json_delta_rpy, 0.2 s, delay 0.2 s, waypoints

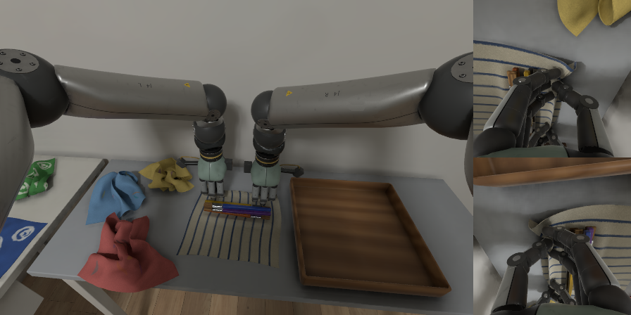R 584 -30 18, 2 0 -100, -100 1 -2, 0, tips 0 -8 145, 23 -6 143, 0 9 147, -23 0 144. L 591 112 18, 2 0 -100, 100 -2 2, 0, tips 0 8 144, 23 4 143, 0 -8 147, -23 0 145. Base. Camera 139 8 551, 75 7 -65, 9 -100 0

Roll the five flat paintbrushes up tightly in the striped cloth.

{"right": {"position": {"x": -6.4, "y": -1.1, "z": 12.1}, "rotation": {"roll": -0.2, "pitch": -1.9, "yaw": -0.3}, "grip": 0.01, "thumb": {"thumb_x": 0.0, "thumb_y": 16.5, "thumb_z": -8.7}, "index": {"index_x": 0.0, "index_y": -0.5, "index_z": -0.3}, "middle": {"middle_x": 0.0, "middle_y": -11.1, "middle_z": -3.8}, "ring": {"ring_x": 0.0, "ring_y": -3.5, "ring_z": -1.6}}, "left": {"position": {"x": -7.0, "y": 1.0, "z": 10.6}, "rotation": {"roll": 0.5, "pitch": -2.1, "yaw": 0.6}, "thumb": {"thumb_x": 0.0, "thumb_y": -13.8, "thumb_z": -6.9}, "index": {"index_x": 0.0, "index_y": 0.5, "index_z": -0.3}, "middle": {"middle_x": 0.0, "middle_y": 10.5, "middle_z": -4.0}, "ring": {"ring_x": 0.0, "ring_y": 4.2, "ring_z": -2.1}}, "base": {"forward": 0.5, "left": -0.3, "turn_left": 0.0}}
